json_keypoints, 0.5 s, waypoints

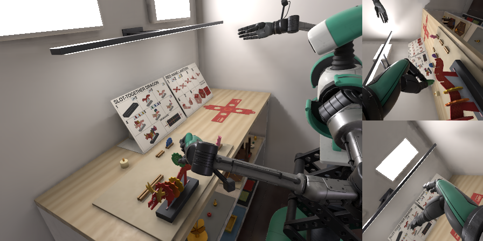R 469 -228 492, 82 56 -14, 56 -83 -2, 96, tips 15 -12 123, 21 106 124, 4 106 125, -13 107 122, -28 104 102. L 467 467 172, 76 -9 -65, -1 99 -15, 0, tips 15 -38 125, 17 -51 125, 6 -44 65, -10 -42 57, -22 -41 52. Base. Camera 155 942 580, 49 -76 -43, -86 -50 -10
{"right": {"points": [371.2, -295.7, 508.3, 436.6, -180.6, 493.1, 501.9, -276.4, 490.2], "thumb": [14.9, -12.0, 123.1], "index": [21.1, 105.6, 124.2], "middle": [3.9, 106.3, 125.3], "ring": [-12.5, 106.7, 121.6], "little": [-28.1, 104.4, 102.2]}, "left": {"points": [376.5, 477.2, 250.0, 467.1, 476.5, 170.6, 467.3, 456.7, 173.6], "thumb": [15.3, -38.5, 125.1], "index": [17.0, -51.2, 125.5], "middle": [6.1, -44.5, 64.8], "ring": [-10.0, -42.3, 57.1], "little": [-21.8, -41.5, 52.3]}, "base": [0.0, 0.0, 0.000]}

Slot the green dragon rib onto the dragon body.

{"right": {"points": [370.5, -296.1, 508.5, 435.9, -181.0, 493.2, 501.1, -276.8, 490.1]}, "left": {"points": [376.4, 477.8, 243.4, 466.4, 477.4, 163.4, 466.7, 457.6, 166.3], "thumb": [17.6, -50.4, 121.3], "index": [17.6, -45.8, 123.6], "middle": [6.1, -44.6, 64.8], "ring": [-10.4, -40.9, 58.5], "little": [-21.2, -40.5, 52.1]}, "base": [0.0, -0.3, 0.000]}
